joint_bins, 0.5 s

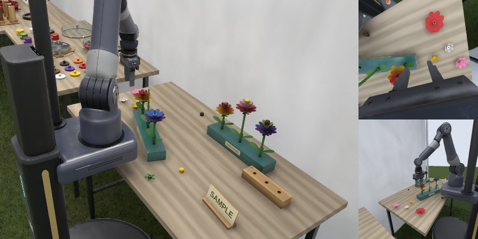R joints -47 30 100 0 49 54, 327 292 189, 0 0 -100, 11 99 0, 48. Torso joints 550. Base. Camera -359 -1013 876, 52 69 -51, 82 -57 6

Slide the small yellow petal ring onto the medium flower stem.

129 192 78 128 114 130 110 128 128 128 128
